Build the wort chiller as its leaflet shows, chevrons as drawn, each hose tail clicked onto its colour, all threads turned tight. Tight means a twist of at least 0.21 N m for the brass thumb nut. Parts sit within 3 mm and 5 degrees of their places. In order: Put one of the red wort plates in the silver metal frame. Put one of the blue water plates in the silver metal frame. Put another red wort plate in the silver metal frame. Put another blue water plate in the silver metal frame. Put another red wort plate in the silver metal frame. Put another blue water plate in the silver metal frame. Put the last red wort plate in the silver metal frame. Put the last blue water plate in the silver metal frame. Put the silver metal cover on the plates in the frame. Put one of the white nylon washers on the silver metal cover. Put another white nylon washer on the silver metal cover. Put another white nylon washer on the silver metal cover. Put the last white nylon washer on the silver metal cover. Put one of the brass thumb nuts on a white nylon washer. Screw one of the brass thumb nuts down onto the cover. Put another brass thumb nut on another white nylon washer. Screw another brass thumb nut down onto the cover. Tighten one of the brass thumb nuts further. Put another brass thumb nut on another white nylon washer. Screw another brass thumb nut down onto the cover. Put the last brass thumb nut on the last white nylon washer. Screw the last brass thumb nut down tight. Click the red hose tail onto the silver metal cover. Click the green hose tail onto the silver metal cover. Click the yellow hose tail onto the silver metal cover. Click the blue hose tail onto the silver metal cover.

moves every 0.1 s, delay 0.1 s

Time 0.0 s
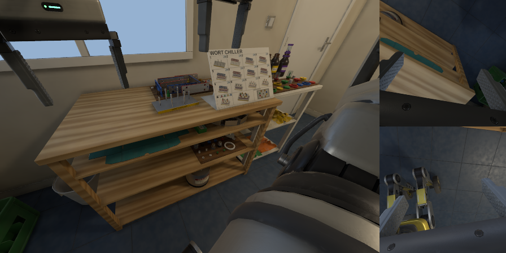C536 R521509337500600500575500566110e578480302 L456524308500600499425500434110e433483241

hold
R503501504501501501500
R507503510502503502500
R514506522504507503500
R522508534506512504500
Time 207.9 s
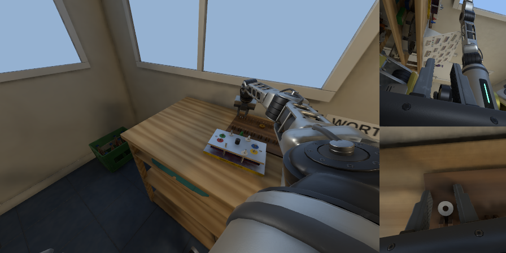C536 R584605422514594529590500456033e573546334 L441583263592500540501400500025e384529193

R499501500499500501500
R498501497497502502500
R497500494495504502500
R497500492495505502500
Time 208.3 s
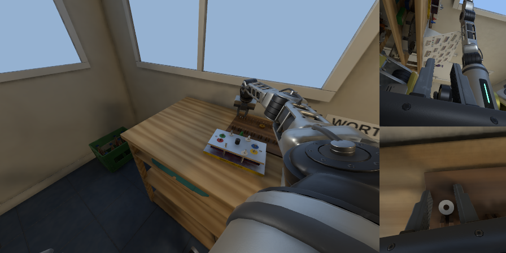C536 R584605422513595528590500455033e572546335 L441583263592500540501400500025e384529193

R497499493495504502500
R498499496497502502500
hold
hold
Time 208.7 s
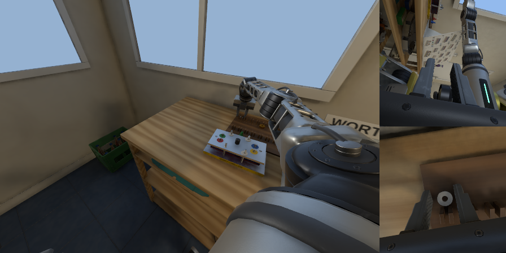C536 R582604419512597520587500451033e569545336 L441583263592500540501400500025e384529193

hold
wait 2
R501501500
hold
hold
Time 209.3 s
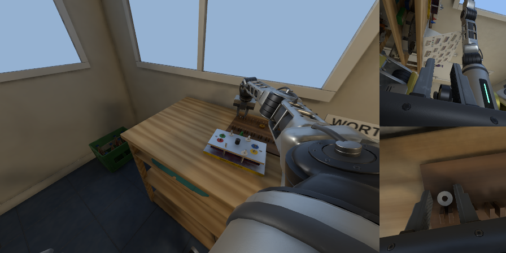C536 R582605419511597520587500451033e569545336 L441583263592500540501400500025e384529193

R501500500
hold
hold
R499500498499500500500
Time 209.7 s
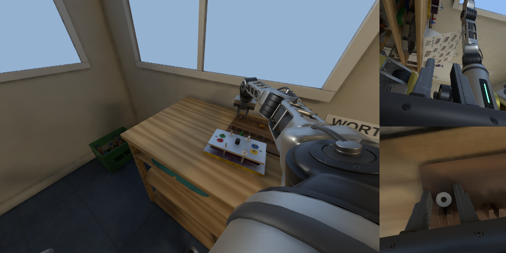C536 R583605419511597520587500451033e569545336 L441583263592500540501400500025e384529193

R498501496498500501500
hold
R500502498
R500502499499501500500
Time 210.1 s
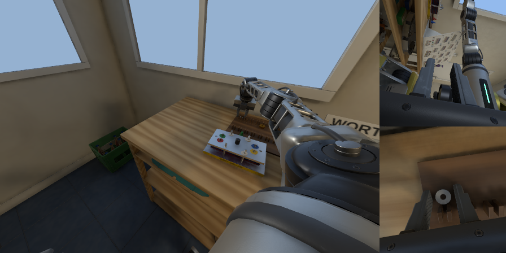C536 R582605418511598519587500451033e569545336 L441583263592500540501400500025e384529193

hold
hold
hold
R500502500500499500467
hold
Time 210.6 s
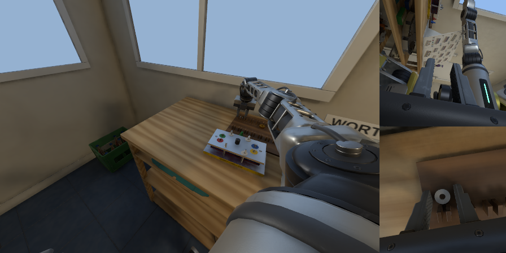C536 R582605418511598518587500450033e569545336 L441583263592500540501400500025e384529193

R500502500500500500500
hold
R500500500
R500496500
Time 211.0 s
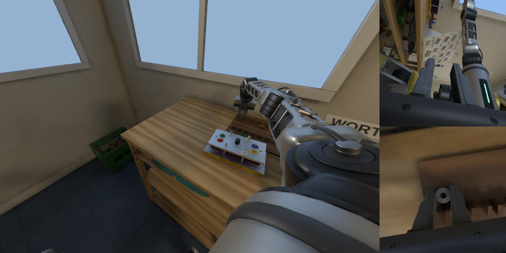C536 R582605418510598519587500450020e569545336 L441583263592500540501400500025e384529193

R500490500
R500483501
R500483501
R500488500
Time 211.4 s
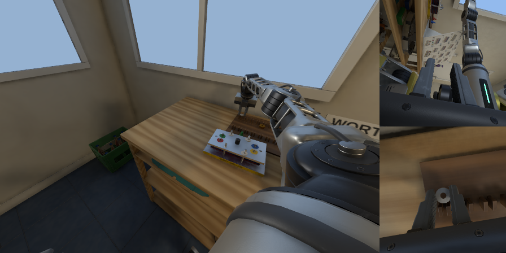C536 R582600418510598518587500450020e570544336 L441583263592500540501400500025e384529193

R500493500
hold
hold
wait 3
R500496500 L500496500
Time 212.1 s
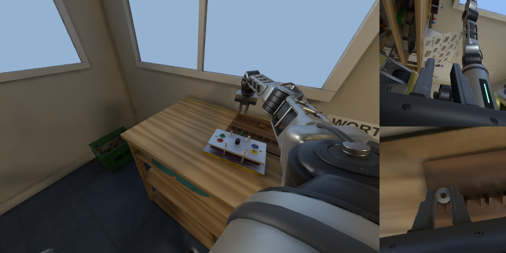C536 R582597418510598518587500450020e571542336 L441583263592500540501400500025e384529193

R500490500e499490501 L500490500e500490500
R500482500e499481501 L500482500e500481501
R500477500e499476500 L500477500e500476501
R500473500e500475500 L500473500e500474499
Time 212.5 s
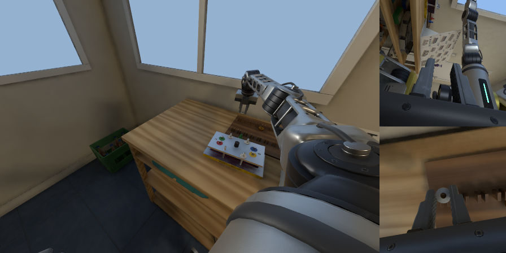C536 R582597418510598518587500450020e570544336 L441583263592500540501400500025e384530192

R500472500e500475500 L500472500e500474498
R500474500e500476500 L500474500e500476499
R500477500e500477500 L501477500e500477500
R500478500e500477500 L501478500e500478500
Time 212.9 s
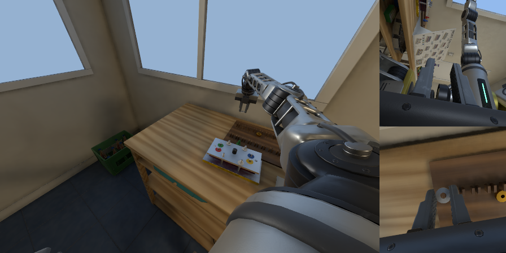C536 R582595418510598518587500450020e571543336 L441581263592500540501400500025e384530192

R501478500e500477500 L500478500e500478500
R500479500e500478500 L500479500e500478500
R500480500e500479500 L500480500e500479501
R500483500e499481500 L500483500e500481502
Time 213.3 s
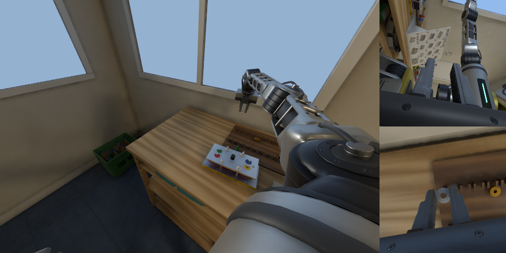C536 R582595418510598518587500450020e571541336 L441581263592501540501400500025e384528192

R500489500e499486500 L500489500e500487503
L500496500
R500500500
hold
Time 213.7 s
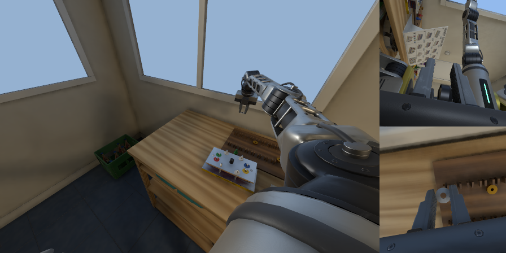C536 R582597418510598518587500450020e570542336 L442583263592500540501400500025e384529193

hold
hold
R496500495
R492501487
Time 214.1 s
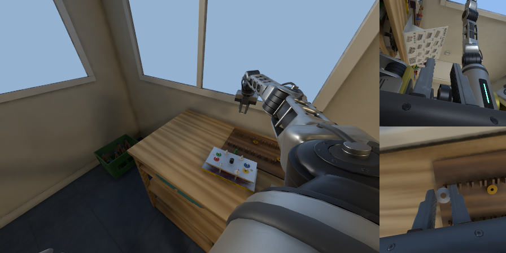C536 R582597418510598518587500450020e571542336 L441583263592500540501400500025e384529193

R488502478
R484503472501500500500
R480505467
R477506461501500500500
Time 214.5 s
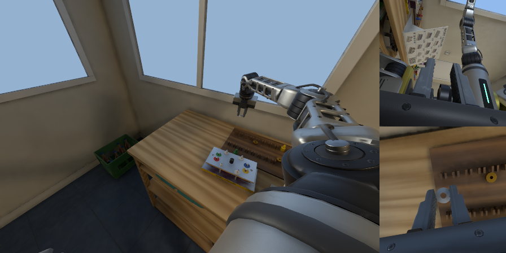C536 R577598408512597520587500450020e584541328 L441583263592500540501400500025e384529193

R475506457
R475507454500500500500
R474507455501500500500
R474507455
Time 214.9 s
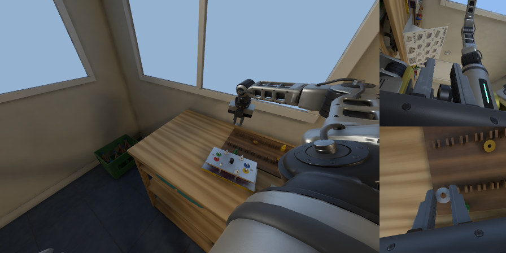C536 R566601390513597521587500450020e596534319 L441583263592500540501400500025e384529193

R474507456501500500500
R475507456501500499500
R475506456
R475506456501500499500
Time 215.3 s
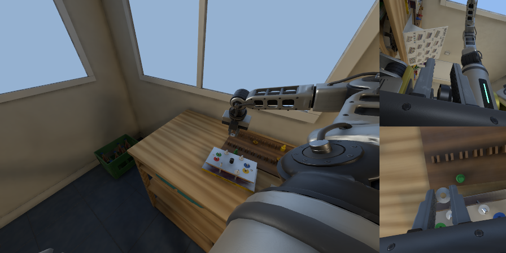C536 R555604371514596524587500451020e600529313 L441583263592500540501400500025e384529193

R475507457
R475507457501500499500
R476506458
R478505462501500500500
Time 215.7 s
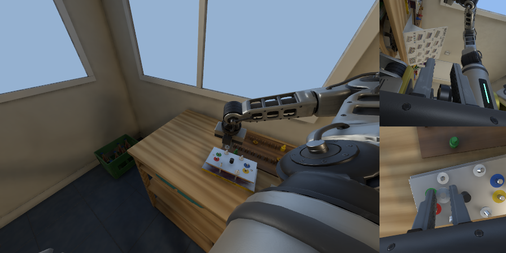C536 R544606352515595526587500451020e600529314 L441583263592500540501400500025e384529193

R483504470
R489503480
R494502489500500499500
R497501496
